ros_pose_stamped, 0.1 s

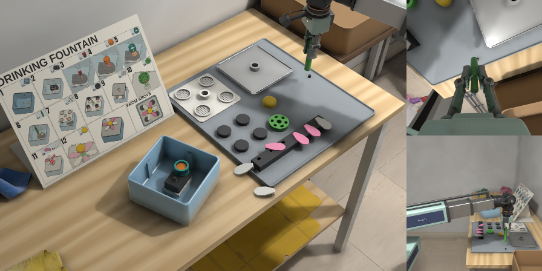R 251 -648 120, 0 0 -100, -40 -92 0, 16. Base. Camera 1320 125 1109, -45 -52 -72, -76 65 0
pose: {position: {x: 0.2514, y: -0.6483, z: 0.1197}, orientation: {x: -0.979, y: 0.203, z: -0.001, w: 0.002}}
gripper: {position: 0.0164}
base: {forward: 0.0000, left: 0.0000, turn_left: 0.000}

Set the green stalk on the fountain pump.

pose: {position: {x: 0.3166, y: -0.6406, z: 0.1485}, orientation: {x: -0.999, y: 0.047, z: -0.001, w: 0.002}}
gripper: {position: 0.0002}
base: {forward: 0.0001, left: 0.0000, turn_left: 0.000}
